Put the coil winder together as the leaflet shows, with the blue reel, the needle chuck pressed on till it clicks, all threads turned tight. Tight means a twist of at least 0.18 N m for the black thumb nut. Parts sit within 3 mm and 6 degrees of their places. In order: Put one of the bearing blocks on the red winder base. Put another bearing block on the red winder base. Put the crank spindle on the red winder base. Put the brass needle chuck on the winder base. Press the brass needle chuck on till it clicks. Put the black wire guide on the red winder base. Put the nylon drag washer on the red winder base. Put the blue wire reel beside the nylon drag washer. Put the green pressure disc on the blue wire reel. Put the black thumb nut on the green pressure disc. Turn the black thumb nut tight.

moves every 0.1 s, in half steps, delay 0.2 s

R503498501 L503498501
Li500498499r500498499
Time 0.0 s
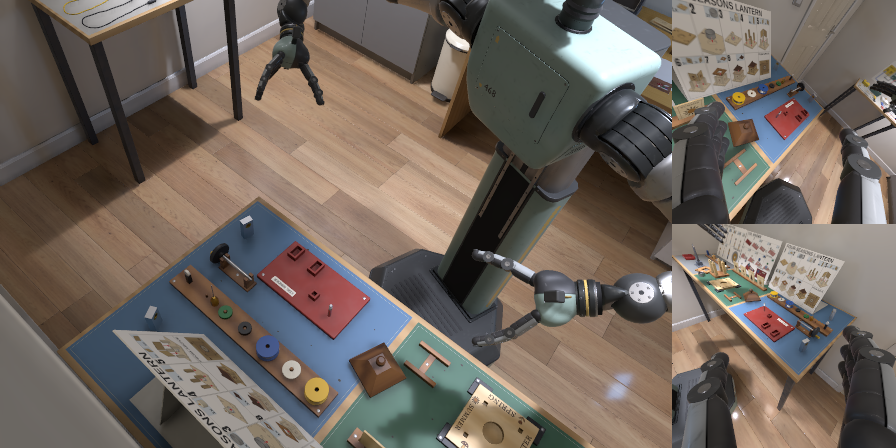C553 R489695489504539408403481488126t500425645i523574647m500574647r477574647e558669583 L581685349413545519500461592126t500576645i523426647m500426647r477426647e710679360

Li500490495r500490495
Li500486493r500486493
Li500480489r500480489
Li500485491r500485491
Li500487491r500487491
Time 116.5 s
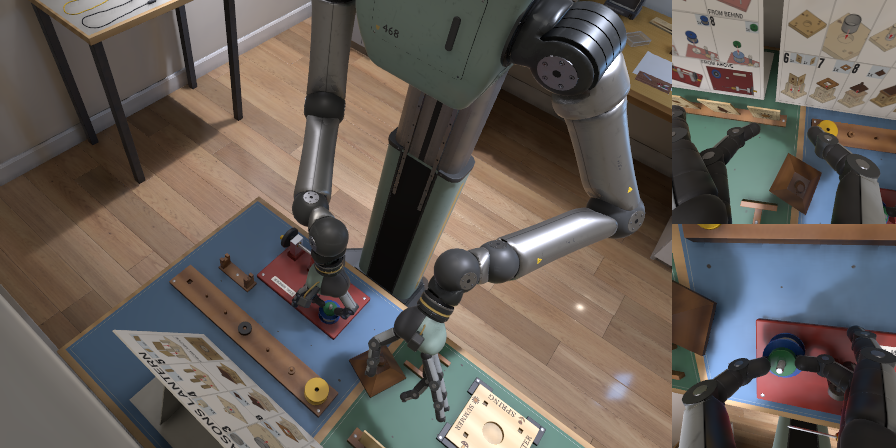C553 R520753375509598484415516551025t500476629i523577645m500519630r477577645e511689472 L543717323461573444419502558051t500535645i523398629m500467647r477397629e648674393

Rt500499499m500502500 L414532547514516476500t500495499i500501501m500507499r500501501
Rt500496500m500505501 L405536552515520473500t500499500i500499500m500501500r500500499
Rt500493500i500510495m500510501r500510495 L403536556517520473500t500498499m500503499r500500499
R501498502i500514492m500513501r500514492 L404534557518520474500t500499500m500499500r500499499
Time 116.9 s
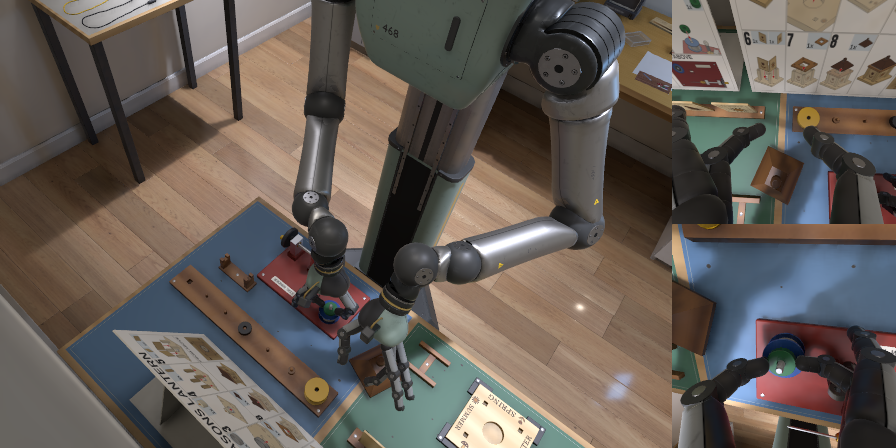C553 R520754375509598484415516551026t500475629i523577645m500519630r477577645e511689472 L529724331468583454425507566042t500531645i523398629m500472647r477398629e634681391

R500492504t500496500i500514492m500513500r500514492 L404536557519520476500
R498484505i500513491m500510500r500513491 L407536555520520478500
R498470505i500512491m500503500r500512491 L404536555522522477500
R495458507i500510492m500497500r500510492 L404536555522524479500
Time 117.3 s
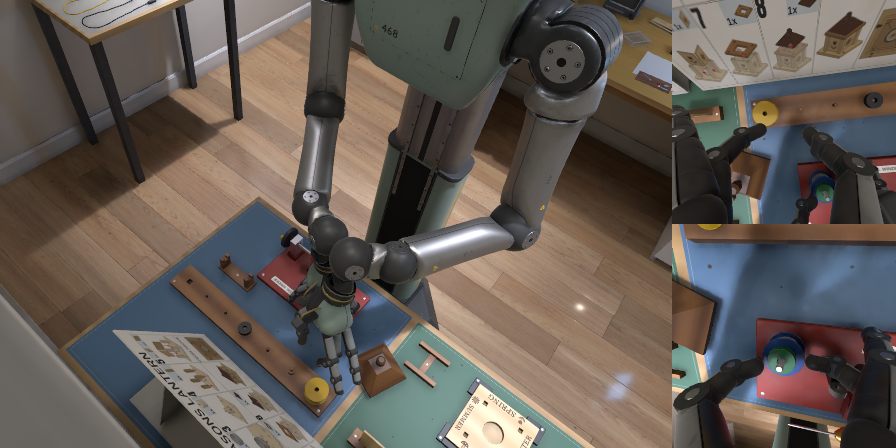C553 R519752375509598484415516551044t500469628i523591638m500532630r477591638e511689472 L508732343479593470438511577041t500530645i523398630m500472646r477397628e606688393

R485450510499502503500 L407536555521522480500
R473448517497502506500m500496501 L411536553520522482500e381460483
R453452526494504510500 L417534548517520486500
R432462537491506512500m500499500 L433526536516516487500
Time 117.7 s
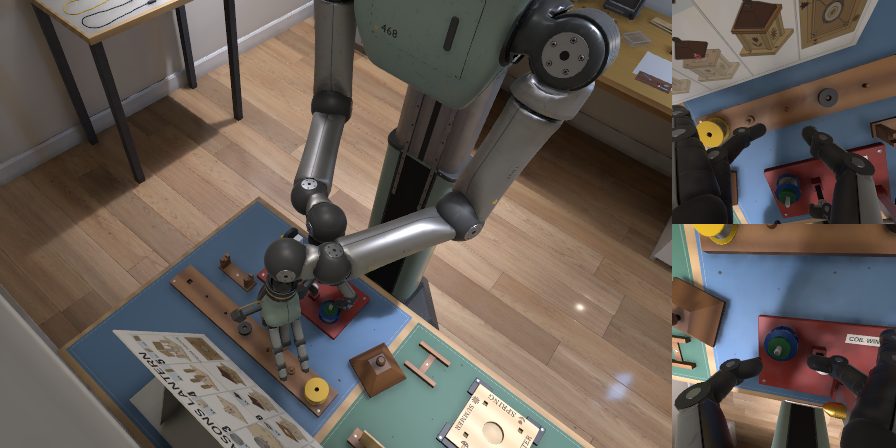C553 R516742378507598483416515551044t500469629i523602630m500530630r477602630e516690475 L485742356493599491456505589041t500530645i523399630m500472646r477397629e572683394

R417468543488508516500 L458518528511510492500
R407470546487510518500 L476508518505506497500
R403470548487510518500 L490502508502502499500
R405472547485508519500
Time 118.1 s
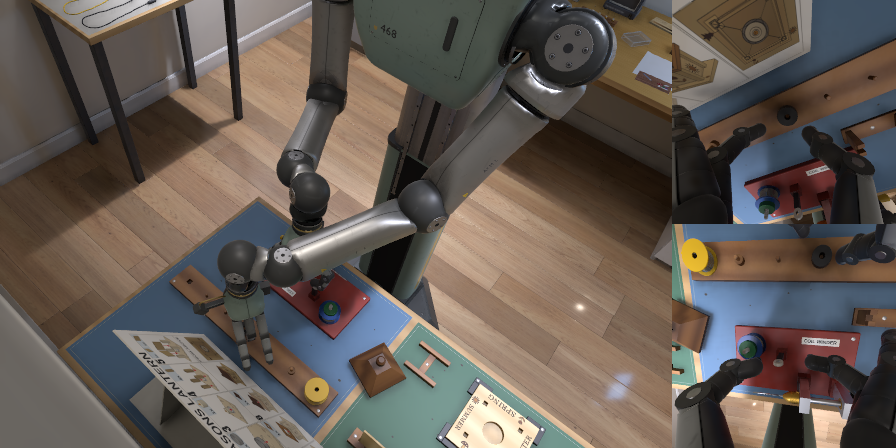C553 R500735385497597475417511555043t500469629i523602629m500529631r477602629e513691484 L475747362500600500464500593041t500530645i523399630m500472646r477397629e558676392

R402472547485508519500
R400472546485510519500 L504500500
R404474546485510518500 L503500501
R402472547485510518500
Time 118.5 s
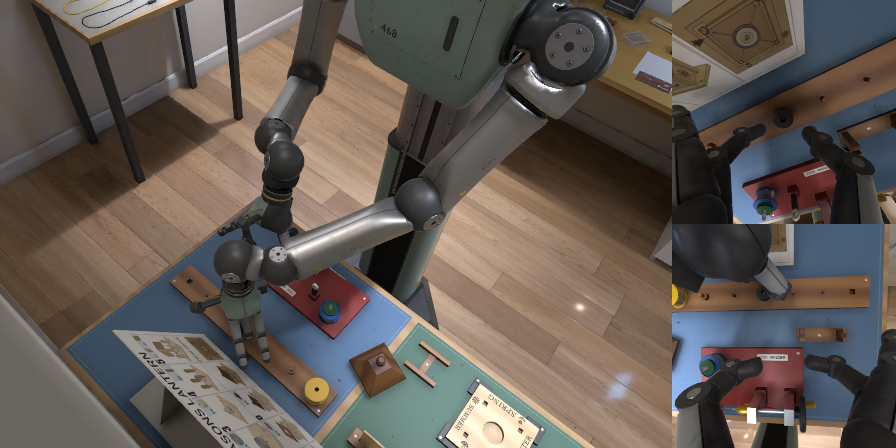C553 R478729395482592466420506559043t500469629i523602629m500529630r477602629e500690499 L474747362500600500464500593041t500530645i523399630m500472646r477397629e556674391

R402472547485508518500e424454578
R402472547485508519500e420442578
R404472546483510519500e422436574
R408474544485508518500e434436568
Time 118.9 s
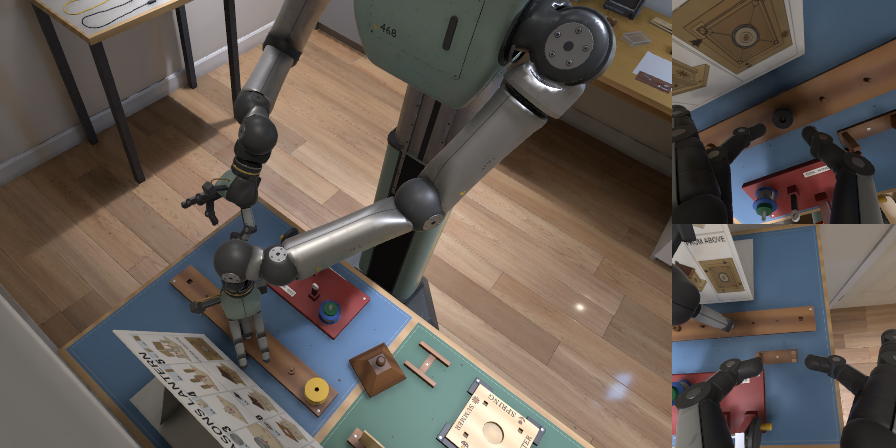C553 R456723405467584458423502564043t500469629i523602629m500529630r477602629e484682516 L474747362500600500464500593041t500530645i523399630m500472646r477397629e557674391

R417476541486508517500e454444553
R433478532489506513500e469456540
R455484522491504509500
R474490512494504506500
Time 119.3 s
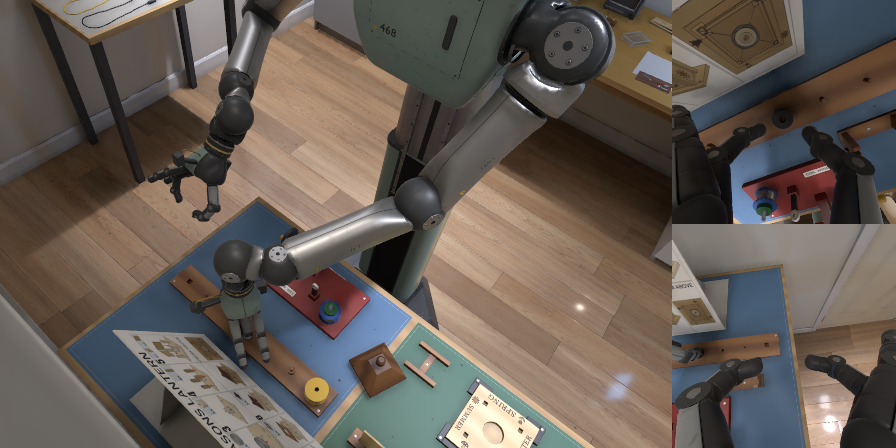C553 R436718414454574451427500569043t500469629i523602629m500529630r477602629e470669531 L474747362500600500464500593041t500530645i523399630m500472646r477397629e557674391

R491496505497502504500
hold
hold
hold
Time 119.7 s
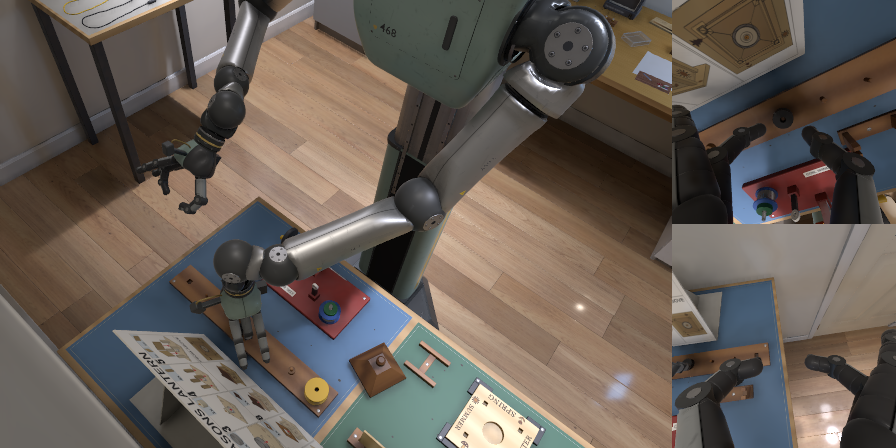C553 R430716416451571449428500570043t500469629i523602629m500529630r477602629e468664535 L474747362500600500464500593041t500530645i523399630m500472646r477397629e557675391

hold
hold
R506498499 L505498497
hold
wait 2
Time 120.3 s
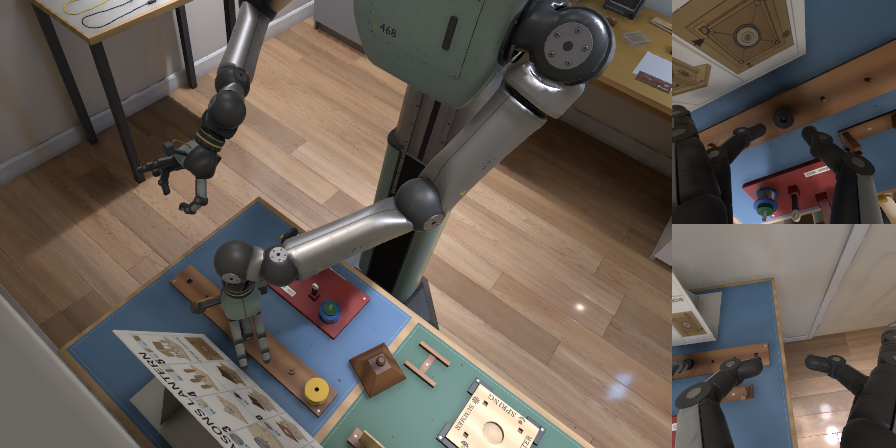C553 R430716416451571450428500570043t500469629i523602629m500529630r477602629e468664535 L474747362500600500464500593041t500530645i523399630m500472646r477397629e557675391

L503504501
L504512500
L506522499
L504528500
L503528501
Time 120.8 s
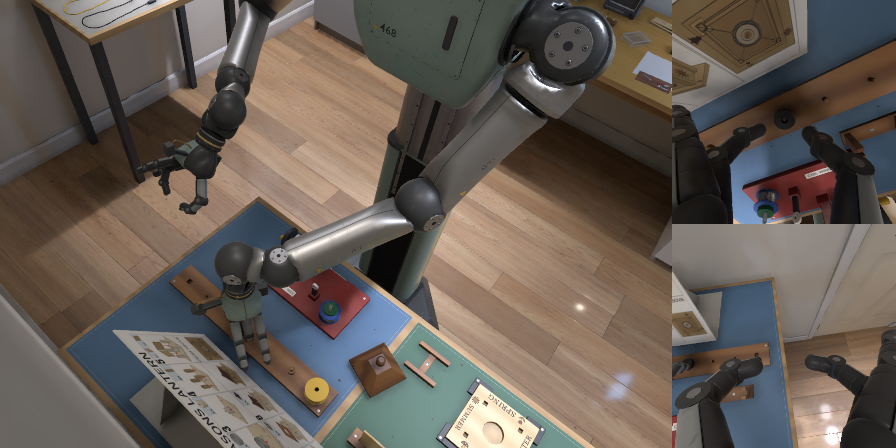C553 R430716416451571450429500570043t500469629i523602629m500529630r477602629e468665535 L474748362500600500464500593041t500530645i523399630m500472646r477397629e557674391

L503524501
L503516501
L502508499
hold
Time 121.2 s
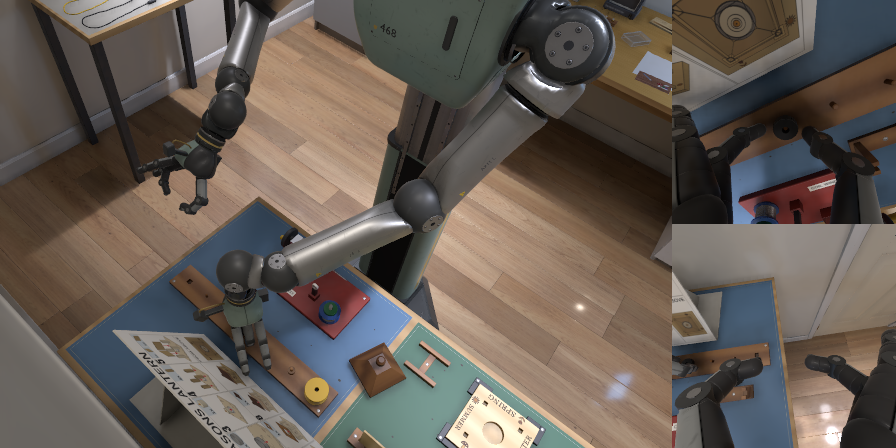C553 R430716416451571450429500570043t500469629i523602629m500529630r477602629e468665535 L474755362500600500464500593041t500530645i523399630m500472646r477397629e556674389

L503498501
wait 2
Lt500498500i500499499m500501500
Lt500495500m500504500
hold
Lt500495500m500504500
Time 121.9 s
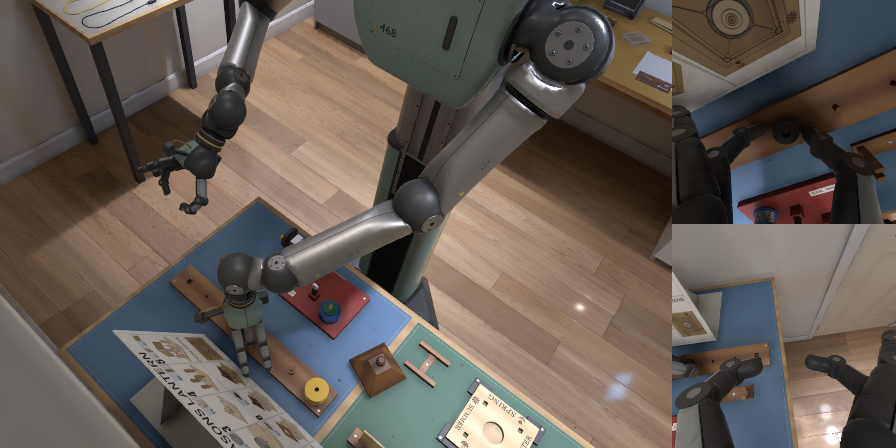C553 R431716416451571450429500570043t500469629i523602629m500529630r477602629e468665535 L474756362500600500464500593041t500530645i523399630m500472646r477397629e556673389

Lt500495500m500504500
Lt500495500m500504500
Lt500501500m500504500
Lt500501500m500504500
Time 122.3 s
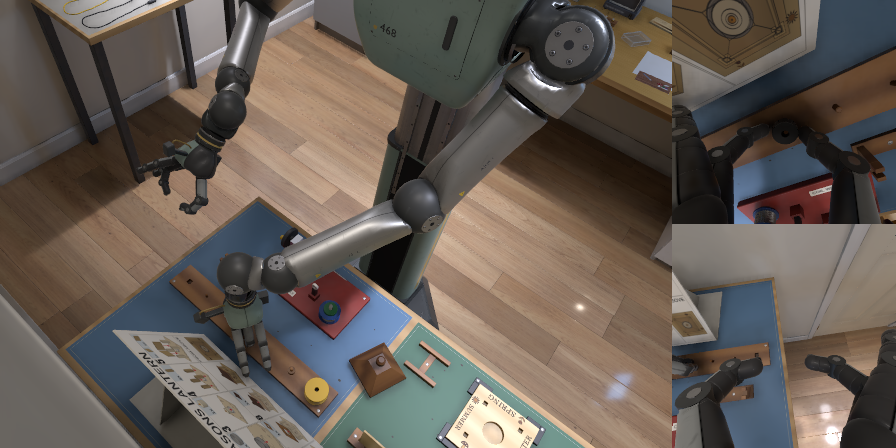C553 R430716416451571450429500570043t500469629i523602629m500529630r477602629e468665535 L474756362500600500464500593031t500525645i523399631m500476646r477397629e556673389

Lm500501500
Lt500491498i500499499m500509497r500503502
Lt500483495i500502502m500519493r500506505
Lt500478492i500506504m500527488r500506505
Lt500480492i500507506r500506505
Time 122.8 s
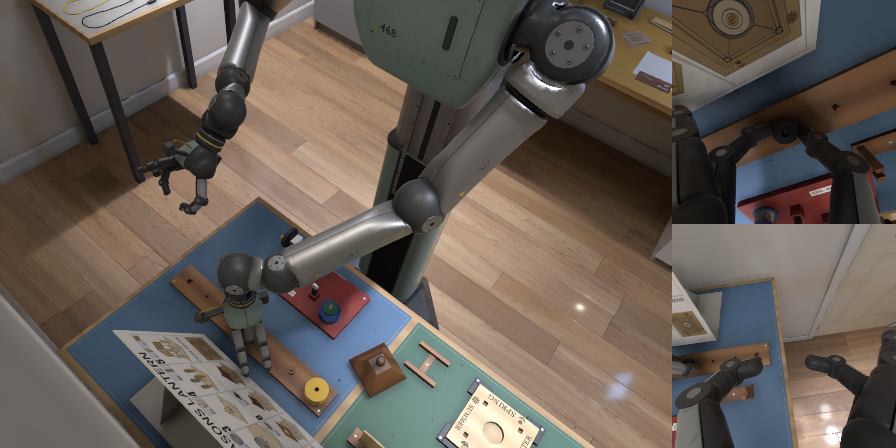C553 R430716416451571450429500570043t500469629i523602629m500529630r477602629e468665535 L474756362500600500464500593025t500523645i523400632m500481646r477400631e556673389

Lt500480492i500507505m500527488r500506505e494492489
Li500504503r500507505
Li500503502r500507504e492488486
L504496500i500504503r500507504
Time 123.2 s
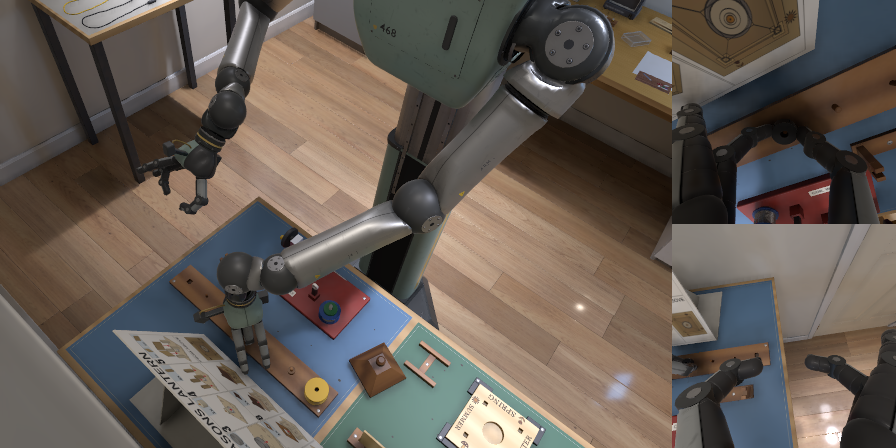C553 R430716416451571450429500570043t500469629i523602629m500529630r477602629e468665535 L474756362500600500464500593024t500522644i523409638m500481646r477407637e555673388

L504492500i500502502r500507504
L504484500r500507504
L504476500r500507504
L506468499500498500500r500507503
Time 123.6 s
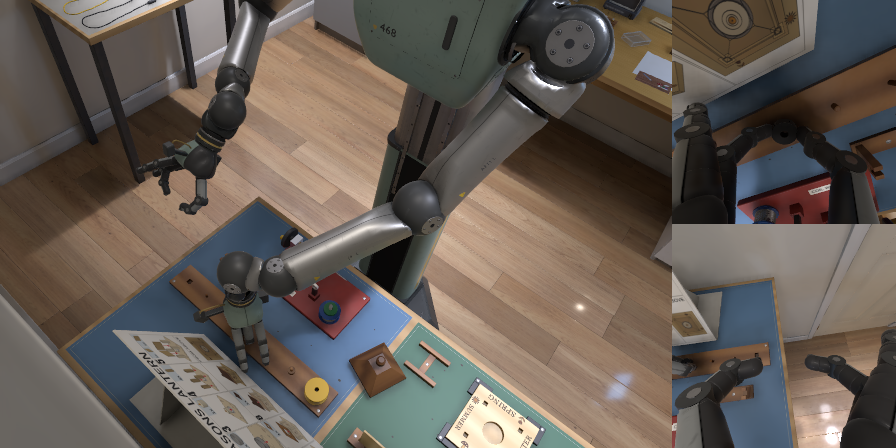C553 R430716416451571450429500570043t500469629i523602629m500529630r477602629e468664535 L474755362500600500464500593023t500522644i523411640m500481646r477414641e555672387

L512464500500494500500
L525464500500482500500
L542468498500468500500
L566476496500452500500
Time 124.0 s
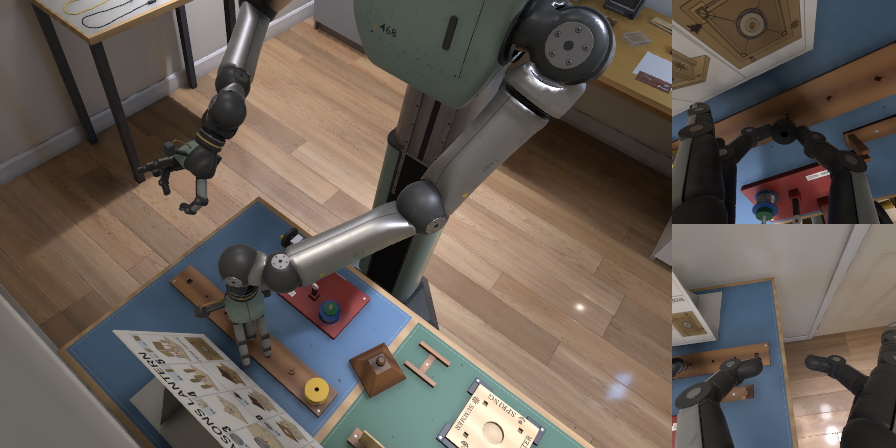C553 R430716416451571450429500570043t500469629i523602629m500529630r477602629e468664535 L477747362500600500458500591023t500522644i523413641m500481646r477422645e559676390

L581484494500440500500
L588488498500434500500
L583490502500432500500
L577492508500430500500
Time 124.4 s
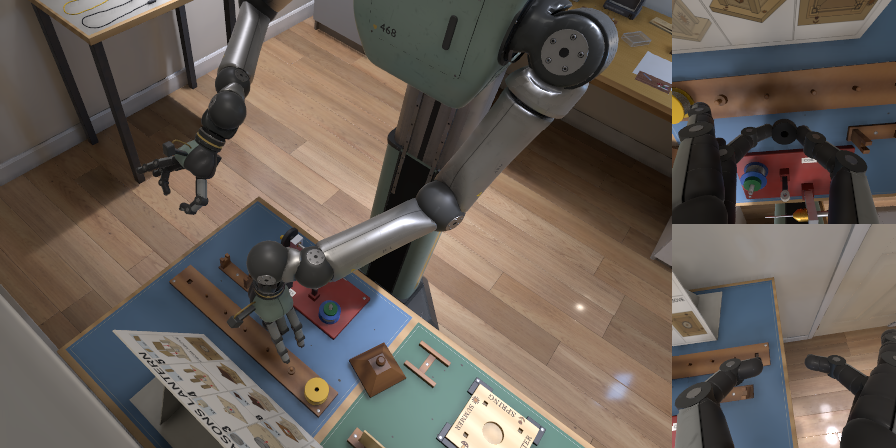C553 R431716416451571450428500570043t500469629i523602629m500529630r477602629e468664535 L490744361499600500429500570023t500522644i523413641m500481646r477422645e569683398

L568490513500430500500
L561490519502430499500
L553490526502430499500
L548490533499432498500e558510507
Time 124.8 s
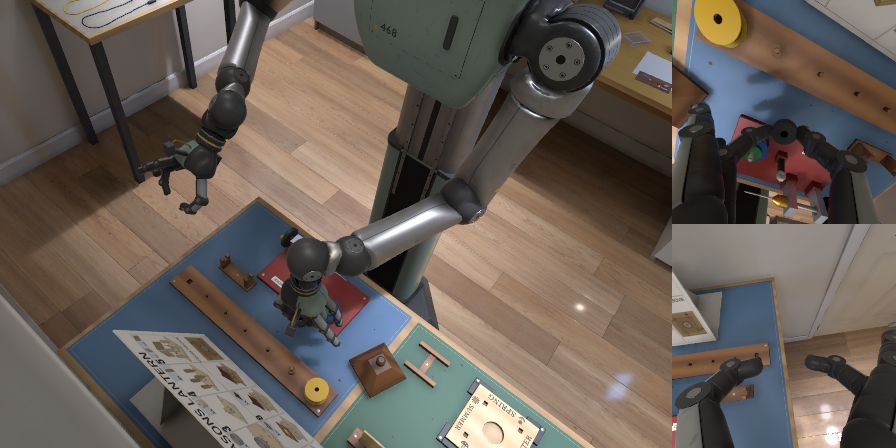C553 R431716416451571450429500570043t500469629i523602629m500529630r477602629e468664535 L506742363498600499403499524023t500522644i523413641m500481646r477422645e583688408

L541492537500432500500e560506492
L535494538500436500500e550502487
L529496537500442500500e540500481
L523502529500456500500e527500478
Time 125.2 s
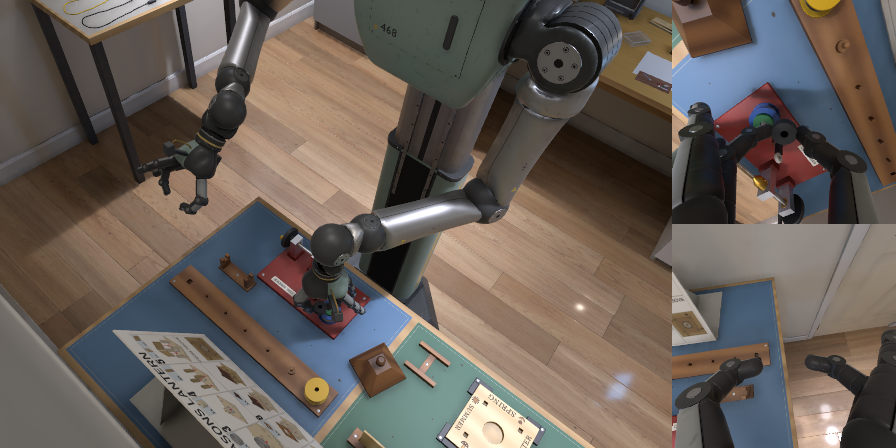C553 R431716416451571450429500570043t500469629i523602629m500529630r477602629e468665535 L515740370498600499404498472023t500522644i523413641m500481646r477422645e596691410

L517506523502470499500e516500484
L509506513502484499500e506500490
L505504504500494500500e502500495
L503502501e499498498
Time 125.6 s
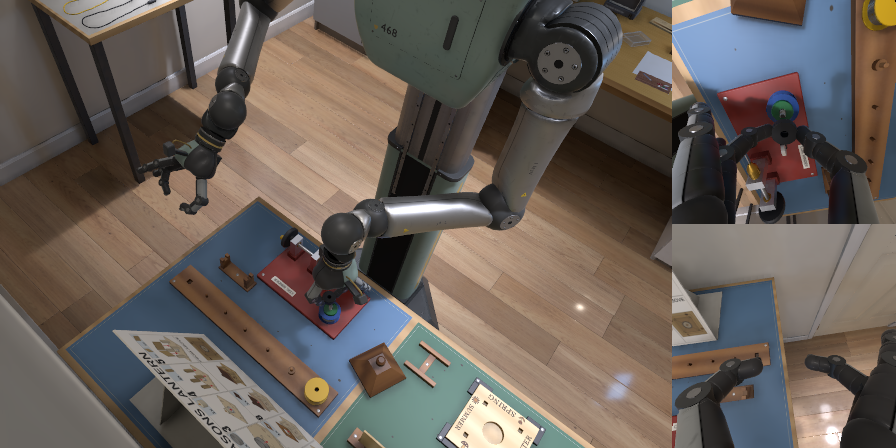C553 R431716416451571450429500570043t500469629i523602629m500529630r477602629e468665535 L520741376499600499417498445023t500522644i523413641m500481646r477422645e603691406

Le497498499
hold
hold
hold
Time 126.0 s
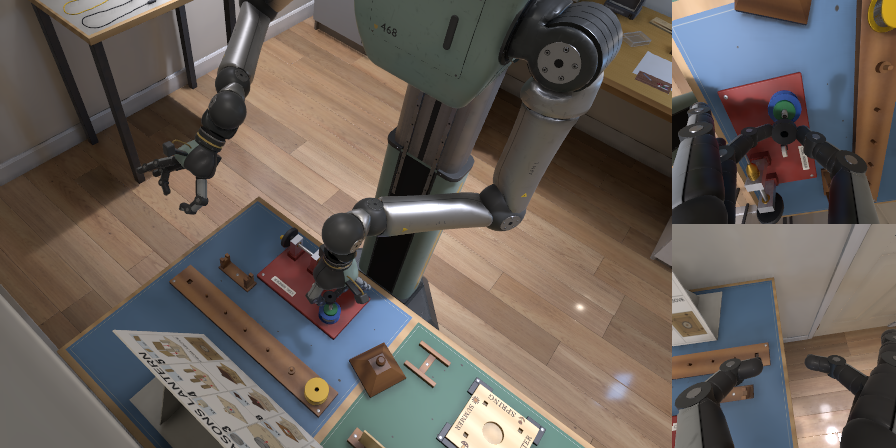C553 R431716416451571450429500570043t500469629i523602629m500529630r477602629e468664535 L520741376499600499417498444023t500522644i523413641m500481646r477422645e603690406

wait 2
L506502494504500500500
L509506491506500499500
L509510491505500497500e488502502
L507512492505500497500e486500499
L504514495e489500504
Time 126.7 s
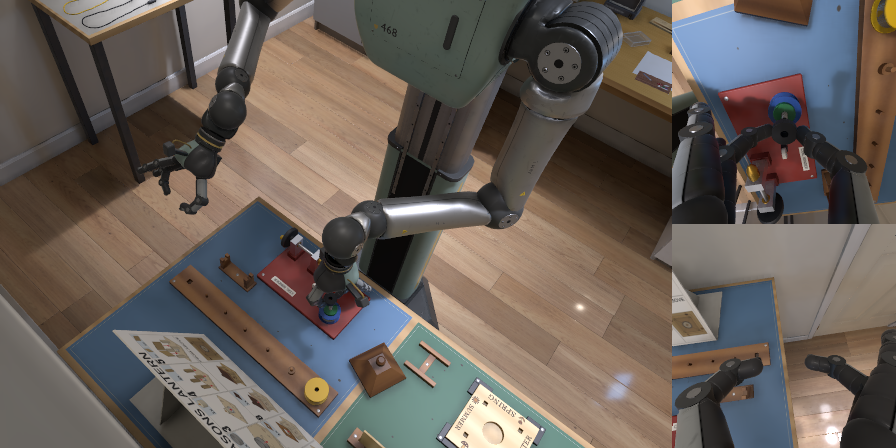C553 R431716416451571450429500570043t500469629i523602629m500529630r477602629e468665535 L520742375499600501417500444023t500522644i523413641m500481646r477422645e602691408

L504514498e495500507
L504510500e498502505
L503506501e497500504
Le496500502
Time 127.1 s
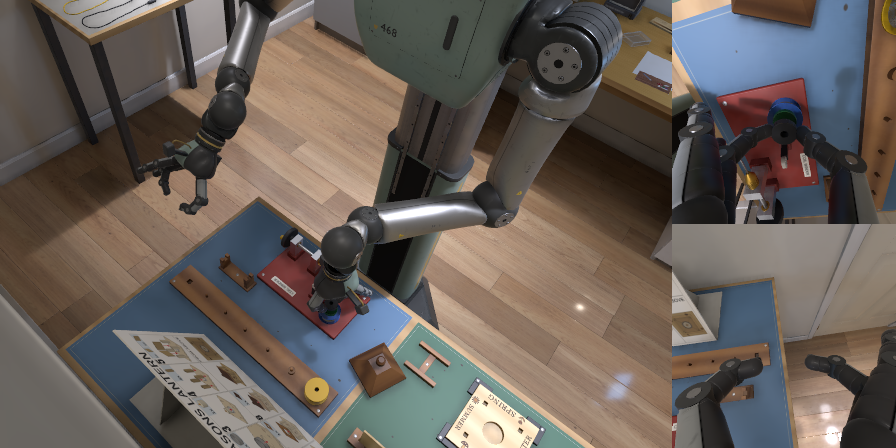C553 R430716416451571450429500570043t500469629i523602629m500529630r477602629e468665535 L521745374501600504417503444023t500522644i523413641m500481646r477422645e600691409

hold
hold
L503500501501550502500t500475489m500535481
L502500499501600502500t500474488m500537479
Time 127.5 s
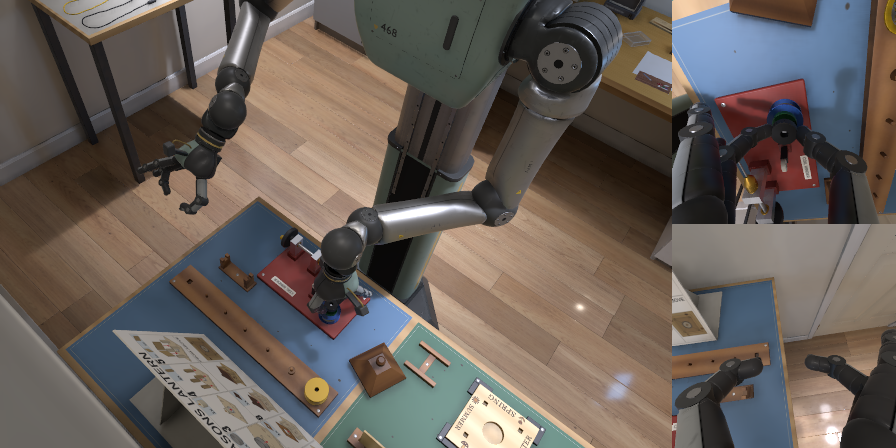C553 R431716416451571450429500570043t500469629i523602629m500529630r477602629e468665535 L521746374501600504417503444023t500522644i523413641m500481646r477422645e600691409

L502500499500618500500
L502500499500618500500m500538479
L502498499501618502500
L502498499501618502500
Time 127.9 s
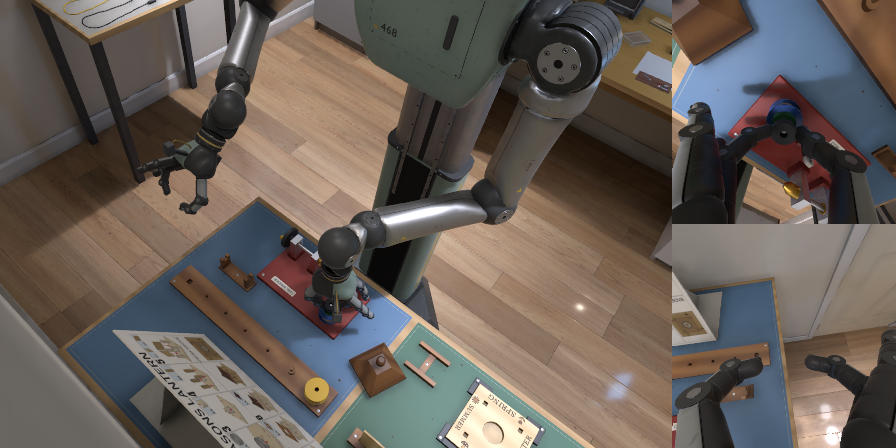C553 R431716416451571450429500570043t500469629i523602629m500529630r477602629e468665535 L521746374503600503401503511023t500521644i523413641m500481646r477422645e600691410

L502498499500618500500
L502498499500616500500
L502498499501620502500
L500498500501618502500
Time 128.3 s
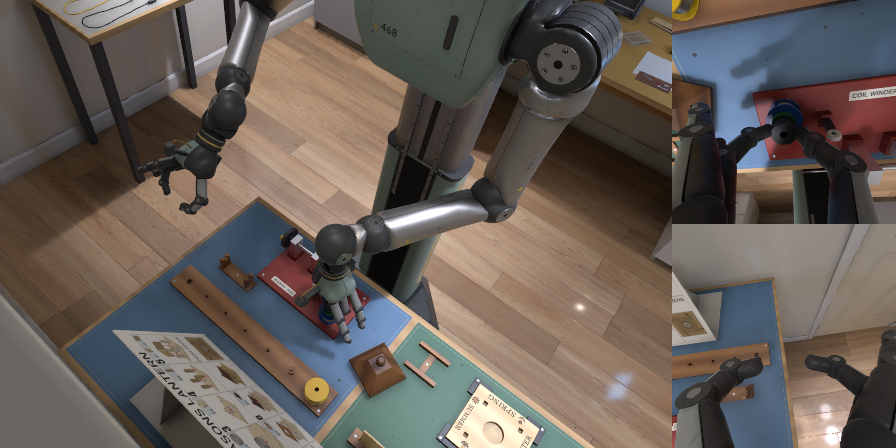C553 R431716416451571450429500570043t500469629i523602629m500529630r477602629e468665535 L521746374505600499447504585023t500521644i523413641m500481646r477422645e600691412

L500498500501618502500
L500498500503616501500
L500498500500616500500
L500498500500618500500
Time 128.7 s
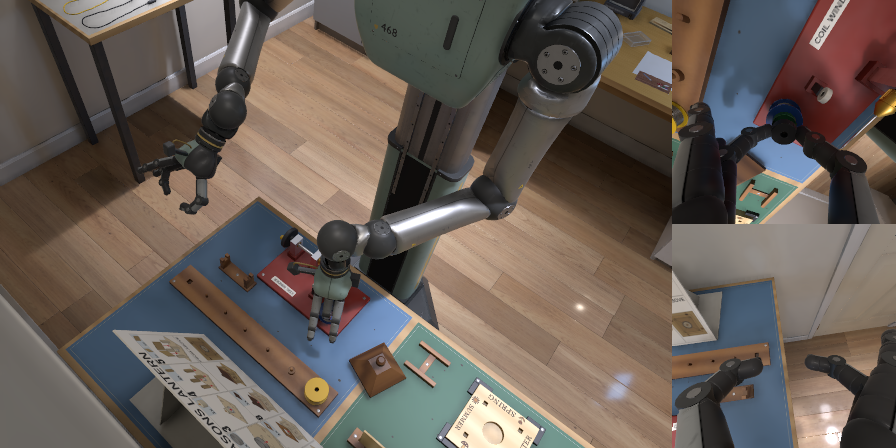C553 R431716416451571450429500570043t500469629i523602629m500529630r477602629e468665535 L521746374503600496543502590023t500521644i523413641m500481646r477422645e600691414

L500498500501618502500e477500517
L501498502503618501500
L501498502502618499500
L500498500500616500500
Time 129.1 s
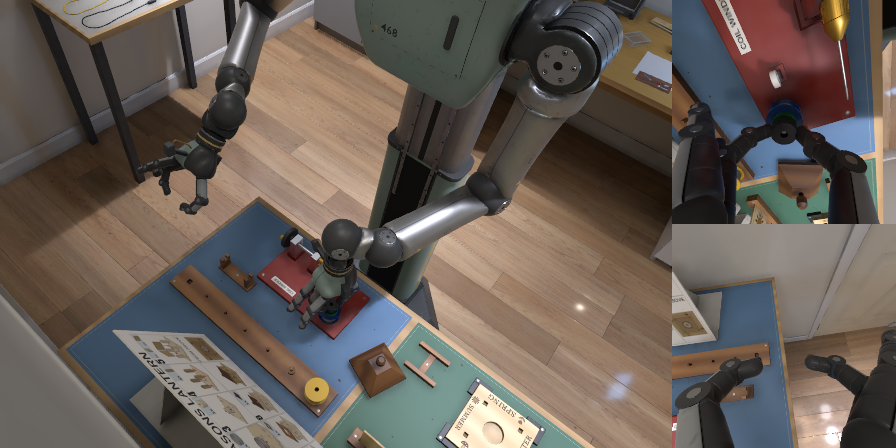C553 R431716416451571450429500570043t500469629i523602629m500529630r477602629e468665535 L521746374499600495595502532023t500521644i523413641m500481646r477422645e599691416

L501498502501616502500
L501498502502610499500
L501498502502568499500
L501498502500524500500
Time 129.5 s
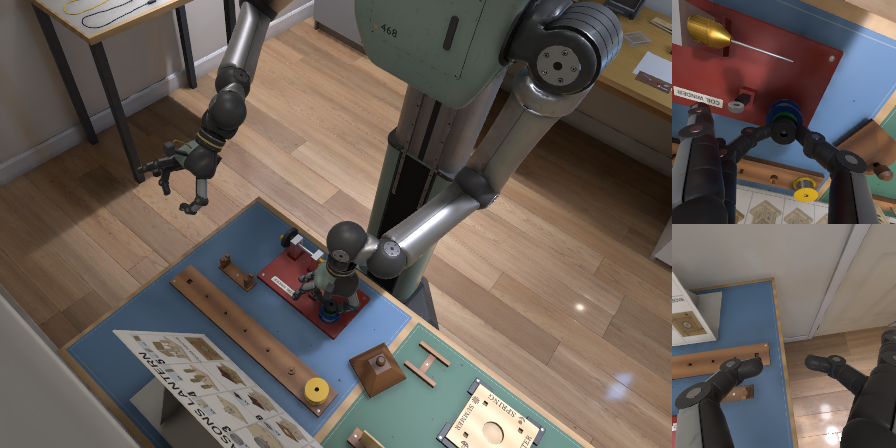C553 R431716416451571450429500570043t500469629i523602629m500529630r477602629e468665535 L521746374496600497585502448023t500521644i523413641m500481646r477422645e593690420

hold
hold
L501498502502498499500t500480493m500530486
L501498502503496496500t500493498i500499500m500511497
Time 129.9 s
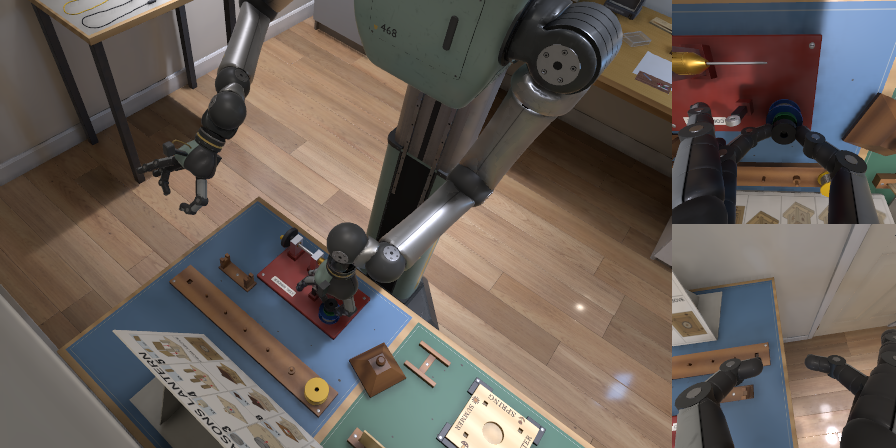C553 R431716416451571450429500570043t500469629i523602629m500529630r477602629e468665535 L521746374496600498573501431023t500521644i523413641m500481646r477422645e590690421

Lt500501500m500500501
L501498502501498497500m500499500e503500496
L503500501500496496500t500500499e504500495
L504500498500488496500t500499499m500499499e506502494
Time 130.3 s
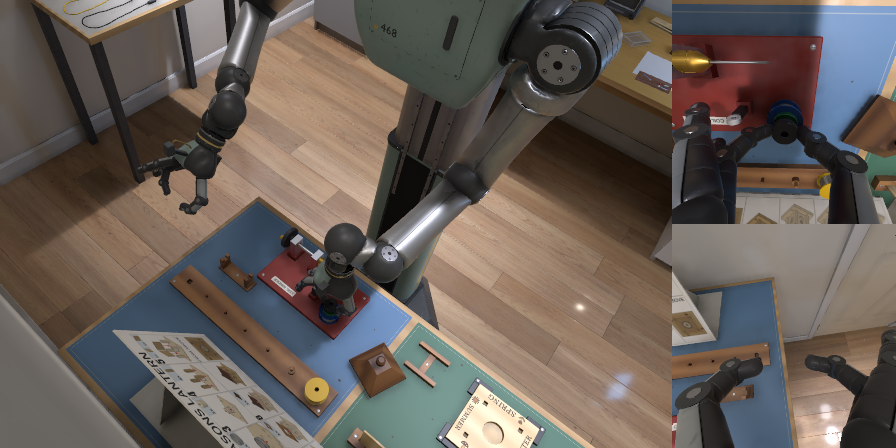C553 R430716416451571450429500570043t500469629i523602629m500529630r477602629e468665535 L521746374498600499574501432026t500524645i523413641m500480647r477422645e588690421

L502500499501452497500t500502500m500496500r500497499
L503498501500410500500t500504500i500494496m500494500r500490495
L503498501498390501500t500506500i500490493r500486493
L504498500498384501500t500504500i500490492r500486492
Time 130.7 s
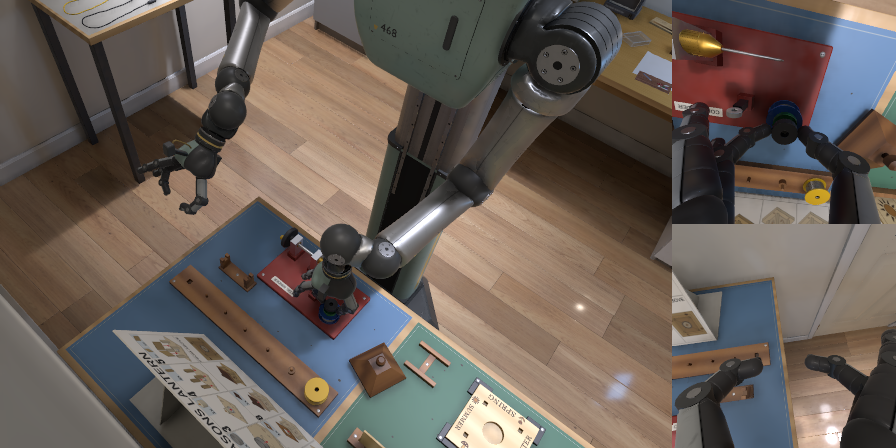C553 R430716416451571450429500570043t500469629i523602629m500529630r477602629e468665535 L521746374501600500593499464032t500526645i523412640m500476646r477419643e591690420

L504500498500384500500t500502500i500492494m500499500r500487491
L502500499500384500500r500489492
L503498501498384501500i500493494r500492493
L503498501498384501500i500496497r500495496
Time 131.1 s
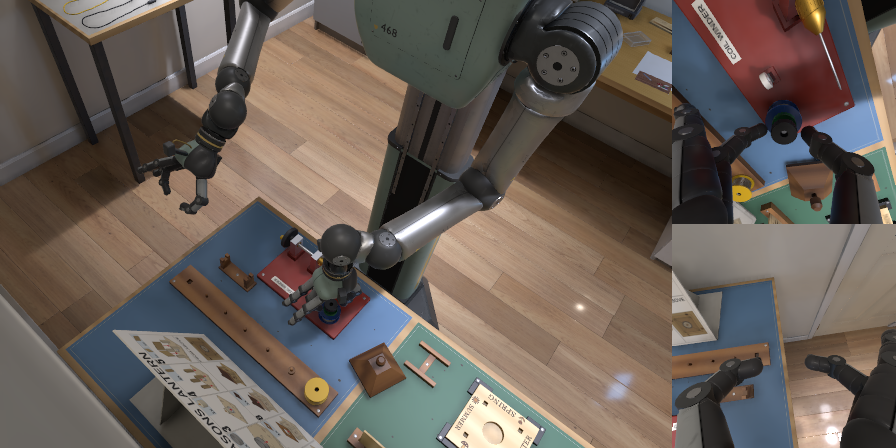C553 R431716416451571450429500570043t500469629i523602629m500529630r477602629e468665535 L521746374501600500592499539038t500529645i523403634m500473646r477404635e596691419

L503500501498382501500i500496497
L503498501498384501500r500497497
L504498500498384501500r500498498
L503500501500382500500
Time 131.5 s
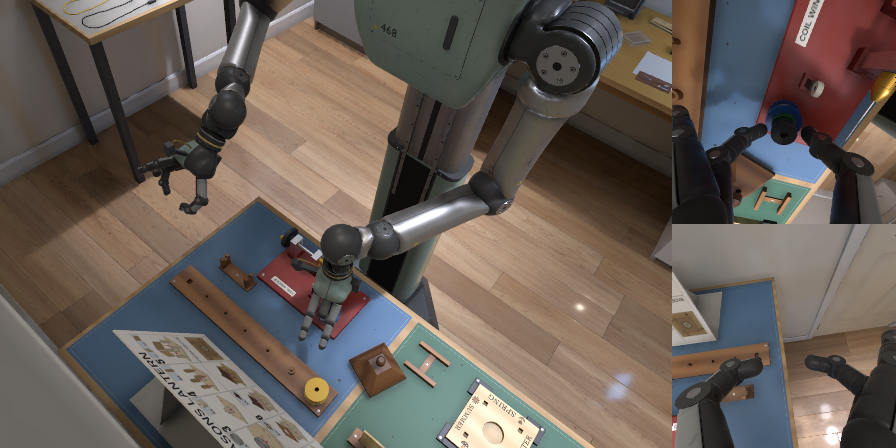C553 R431716416451571450429500570043t500469629i523602629m500529630r477602629e468665535 L521746374501600499528500596038t500529645i523398630m500473646r477399630e600691417

L503500501500384500500i500498498r500498498
L503498501500384500500
L502498499497382499500
L502498499497384499500
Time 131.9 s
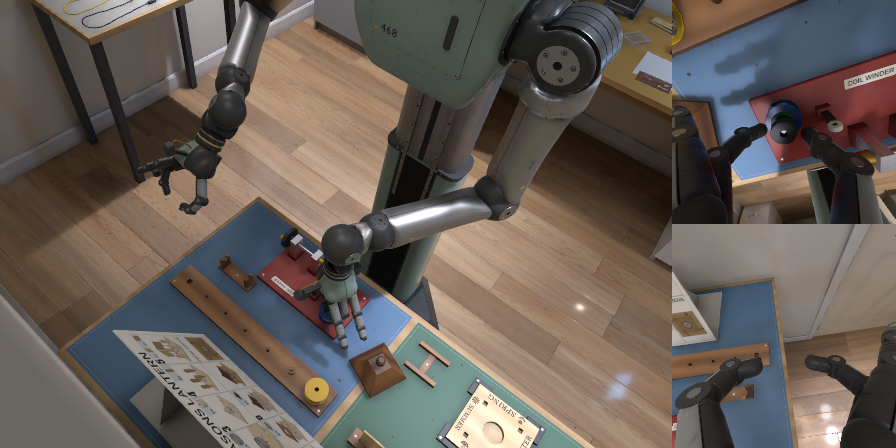C553 R431716416451571450429500570043t500469629i523602629m500529630r477602629e468665535 L521746374500600500442500582038t500529645i523399631m500473646r477399631e602691413

L503500501500382500500
L503498501500384500500
L501498502500384500500e492498481
L503500501500390500500
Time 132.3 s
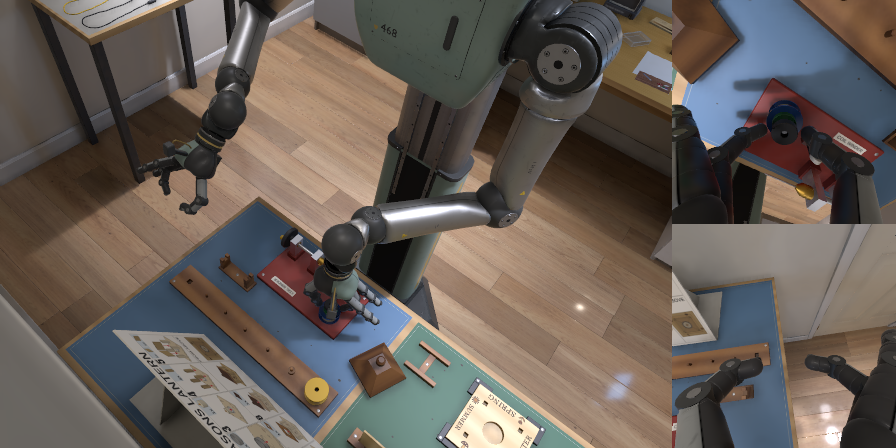C553 R431716416451571450429500570043t500469629i523602629m500529630r477602629e468665535 L521746374500600500400500507038t500529645i523399631m500473646r477399631e602691408

L503500501500426500500
hold
hold
hold
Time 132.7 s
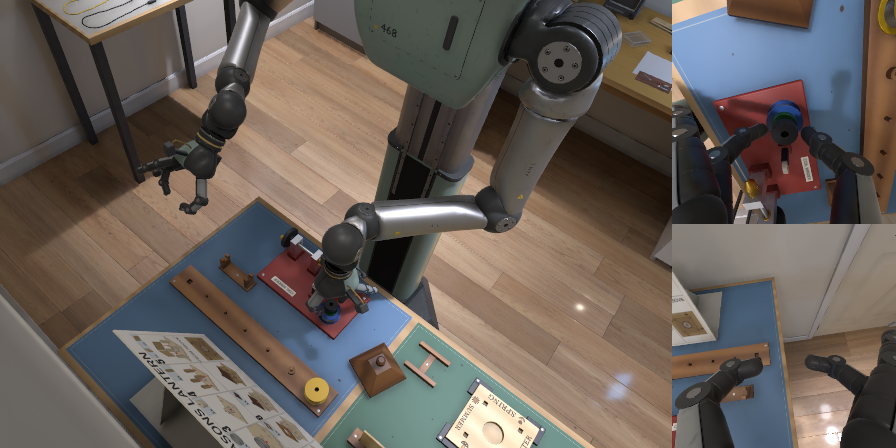C553 R431716416451571450429500570043t500469629i523602629m500529630r477602629e468665535 L521746374500600500417500444038t500529645i523399631m500473646r477399631e601690405

L503498501500500500500t500498500i500498498m500503500r500498498
Lt500496500m500504500
Lm500504500
Lt500496500m500504500
Lt500496500m500504500
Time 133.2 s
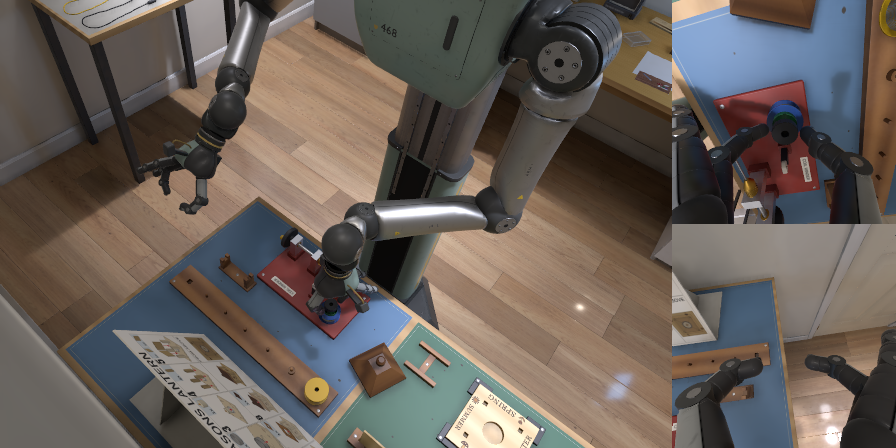C553 R431716416451571450429500570043t500469629i523602629m500529630r477602629e468665535 L521746374500600500417500444033t500526644i523400631m500476646r477400631e601690404

Lt500496500m500504500
Lt500496500m500504500
Lt500498500i500498498m500504499
Lt500488496i500501500m500520493r500500499
Lt500478491i500503503m500533484r500503502
L503500501500522500500t500474488i500505504m500537479r500506505
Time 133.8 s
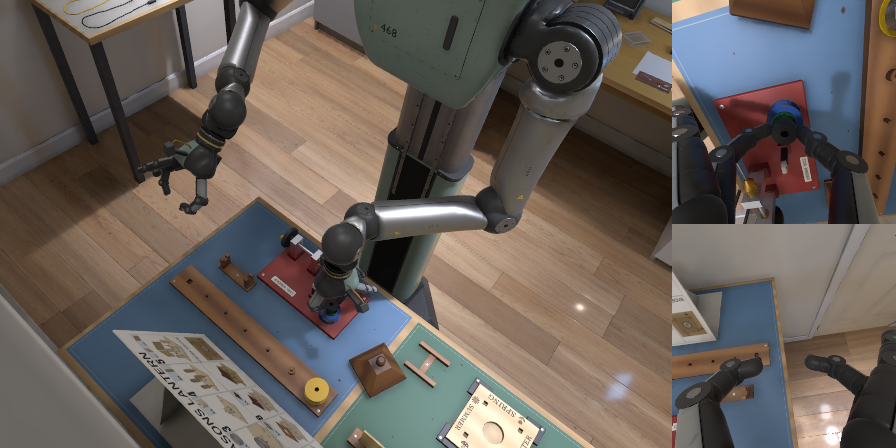C553 R431716416451571450429500570043t500469629i523602629m500529630r477602629e468665535 L521746374500600500417500444026t500523645i523400631m500480647r477400631e601690404

L502498499500570500500i500506504r500505504
L502498499500606500500t500473488i500506504m500537479r500504503
L502498499501616502500i500507504r500503502
L502498499501618502500i500507504m500538479r500503502
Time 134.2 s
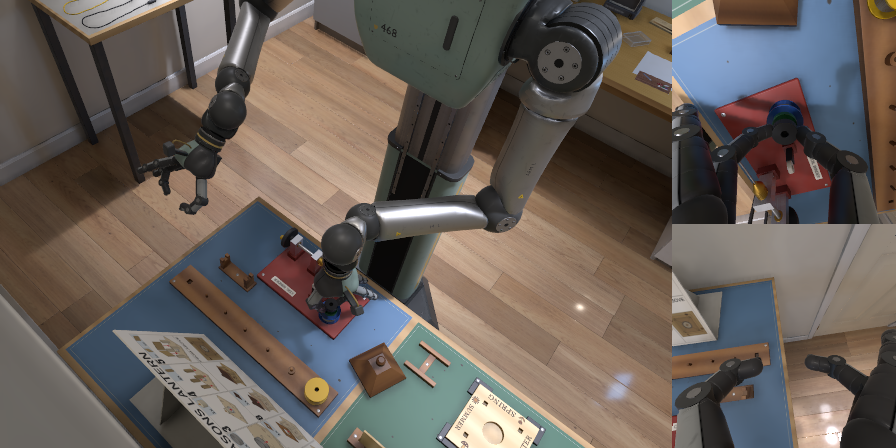C553 R431716416451571450429500570043t500469629i523602629m500529630r477602629e468665535 L521746374501600500403501476022t500522644i523407637m500482646r477407637e602691407

L503498501501618502500i500507504
L503498501501618502500i500507504r500502501
L502498499501620502500i500507504r500502501
L503498501501618502500i500506503r500503502
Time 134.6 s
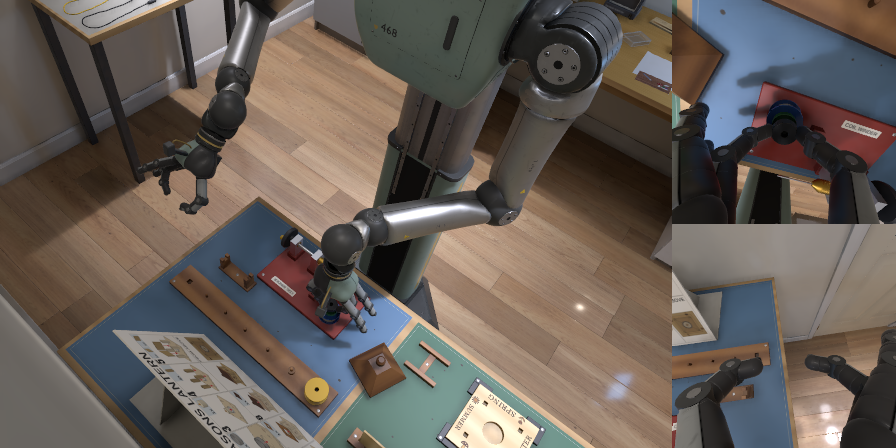C553 R431716416451571450429500570043t500469629i523602629m500529630r477602629e468665535 L521746374501600500414501551022t500521644i523414641m500482646r477410640e603691410

L503498501501618502500r500504502
L501498502501618502500
L501498502500616500500
L503498501500616500500i500501500r500503501
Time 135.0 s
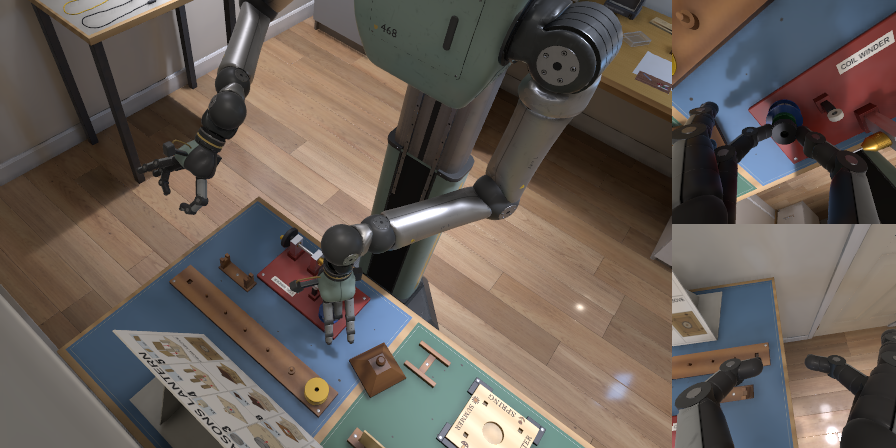C553 R431716416451571450429500570043t500469629i523602629m500529630r477602629e468665535 L521746374501600500487501599022t500521644i523421645m500482646r477413641e602691414

L503498501503616501500t500474489r500504502e477498520
L503498501503618501500
L503498501500618500500r500504502
L503498501500618500500
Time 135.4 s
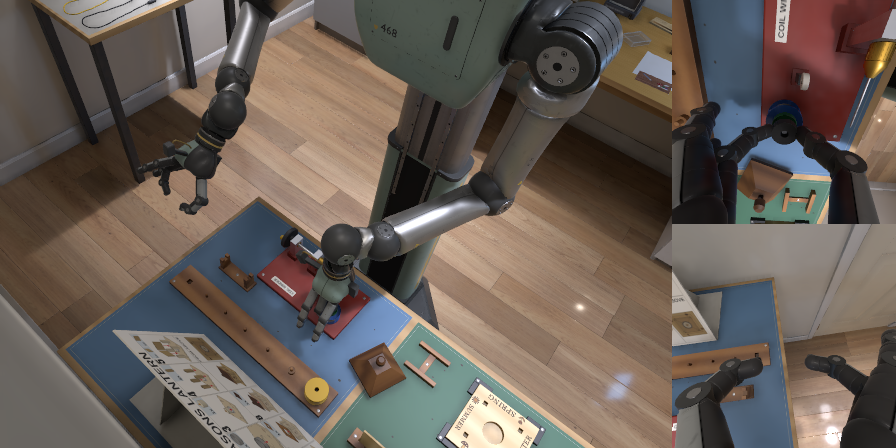C553 R431716416451571450429500570043t500469629i523602629m500529630r477602629e468665535 L521746374501600499569500572022t500521644i523422645m500481646r477418643e599691417

L503498501502620499500
L503498501502618499500
L503498501502618499500e461496508
L503498501500594500500
